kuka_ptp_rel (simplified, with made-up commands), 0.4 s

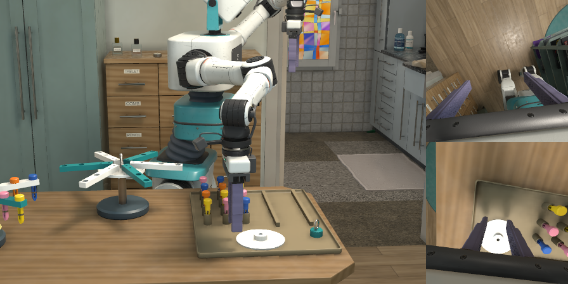R joints 98 39 99 59 77 81 67, 267 -749 58, 0 0 -100, -29 96 0, 45. L joints 139 48 -101 117 130 -98 69, 320 190 292, 0 0 -100, 0 -100 0, 128. Torso joints 356. Base. Camera 495 -2139 620, -19 95 -25, 98 20 0

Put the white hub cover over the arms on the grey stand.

R: PTP_REL {A1 0.06, A2 -2.95, A3 0.01, A4 0.75, A5 0.00, A6 0.21, A7 2.21}
